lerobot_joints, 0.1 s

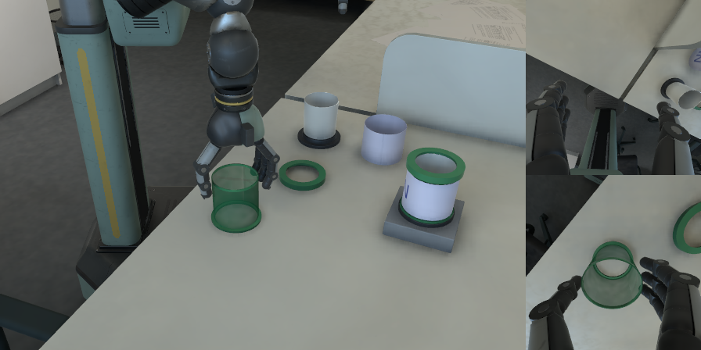R joints 29 127 -47 122 -63 20 76, 261 -571 78, -1 0 -100, 89 45 -1, 85, tips 0 -55 145, 23 46 147, 0 48 146, -23 46 147. L joints 136 1 -111 88 -71 47 -94, 483 -47 235, 0 0 -100, 0 -100 0, 126, tips 0 76 145, 23 -74 147, 0 -74 147, -23 -74 147. Torso joints 555. Camera 306 -1345 622, 0 82 -57, 100 0 0
{"right_j1.pos": 29.2, "right_j2.pos": 127.1, "right_j3.pos": -47.4, "right_j4.pos": 122.2, "right_j5.pos": -62.6, "right_j6.pos": 20.3, "right_j7.pos": 76.4, "right_grip.pos": 68, "right_thumb_x.pos": 0.0, "right_thumb_y.pos": -54.7, "right_thumb_z.pos": 145.1, "right_index_x.pos": 23.0, "right_index_y.pos": 46.2, "right_index_z.pos": 146.5, "right_middle_x.pos": 0.0, "right_middle_y.pos": 48.5, "right_middle_z.pos": 146.3, "right_ring_x.pos": -23.0, "right_ring_y.pos": 46.3, "right_ring_z.pos": 146.6, "left_j1.pos": 136.0, "left_j2.pos": 0.7, "left_j3.pos": -111.5, "left_j4.pos": 88.0, "left_j5.pos": -71.2, "left_j6.pos": 46.6, "left_j7.pos": -93.7, "left_grip.pos": 100, "left_thumb_x.pos": 0.0, "left_thumb_y.pos": 75.7, "left_thumb_z.pos": 144.9, "left_index_x.pos": 23.0, "left_index_y.pos": -74.0, "left_index_z.pos": 146.6, "left_middle_x.pos": 0.0, "left_middle_y.pos": -74.0, "left_middle_z.pos": 146.6, "left_ring_x.pos": -23.0, "left_ring_y.pos": -74.0, "left_ring_z.pos": 146.5, "t1.pos": 554.7}

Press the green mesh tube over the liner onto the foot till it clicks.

{"right_j1.pos": 29.2, "right_j2.pos": 127.2, "right_j3.pos": -47.6, "right_j4.pos": 122.1, "right_j5.pos": -62.5, "right_j6.pos": 20.3, "right_j7.pos": 76.3, "right_grip.pos": 50, "right_thumb_x.pos": 0.0, "right_thumb_y.pos": -46.7, "right_thumb_z.pos": 145.1, "right_index_x.pos": 23.0, "right_index_y.pos": 41.2, "right_index_z.pos": 146.5, "right_middle_x.pos": 0.0, "right_middle_y.pos": 42.5, "right_middle_z.pos": 146.3, "right_ring_x.pos": -23.0, "right_ring_y.pos": 41.3, "right_ring_z.pos": 146.6, "left_j1.pos": 135.9, "left_j2.pos": 0.7, "left_j3.pos": -111.5, "left_j4.pos": 88.0, "left_j5.pos": -71.2, "left_j6.pos": 46.6, "left_j7.pos": -93.7, "left_grip.pos": 100, "left_thumb_x.pos": 0.0, "left_thumb_y.pos": 75.7, "left_thumb_z.pos": 144.9, "left_index_x.pos": 23.0, "left_index_y.pos": -74.0, "left_index_z.pos": 146.6, "left_middle_x.pos": 0.0, "left_middle_y.pos": -74.0, "left_middle_z.pos": 146.6, "left_ring_x.pos": -23.0, "left_ring_y.pos": -74.0, "left_ring_z.pos": 146.5, "t1.pos": 554.7}
